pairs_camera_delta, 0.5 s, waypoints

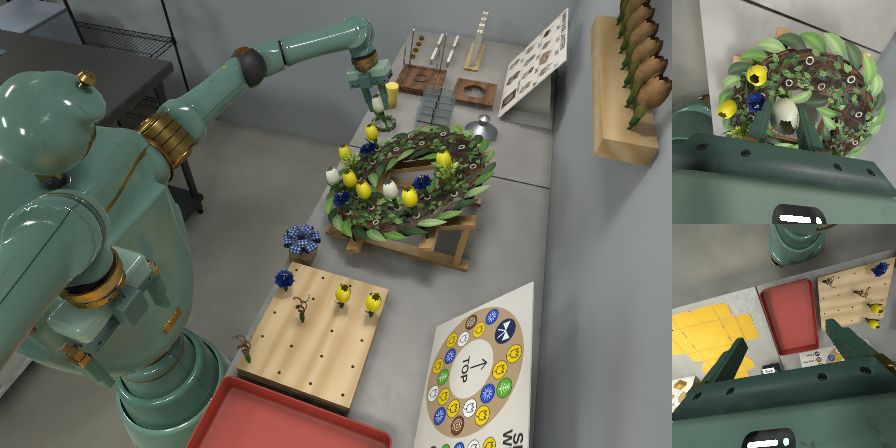R -266 148 594, 1 67 75, 35 -70 62, 110. L 120 -332 1268, 32 72 61, 88 0 -47, 33. Base. Camera 971, -1 -67 -75

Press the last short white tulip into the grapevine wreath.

R: position x=+0 y=+0 z=+0 | L: position x=+16 y=+30 z=+26 rotation rx=+0.2 ry=+0.4 rz=-0.4 grip=-5 | base forward=+0 left=+0 turn_left=+0.0
